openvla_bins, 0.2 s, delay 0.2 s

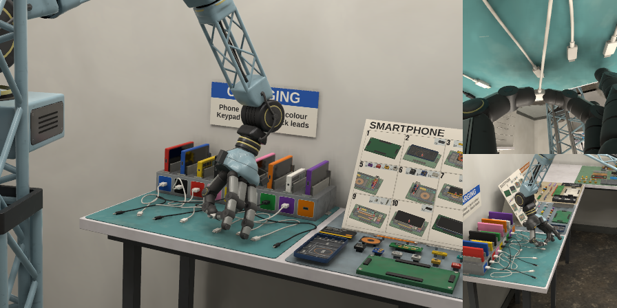R -39 152 1548, -42 90 -14, 56 13 -82, 9, tips 0 -18 157, 30 92 177, 0 14 159, -30 94 177. Camera 495, 5 -98 -20

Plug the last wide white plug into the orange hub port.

128 128 128 128 128 128 0 128 128 128 128 128 128 128 128 128 128 128 128
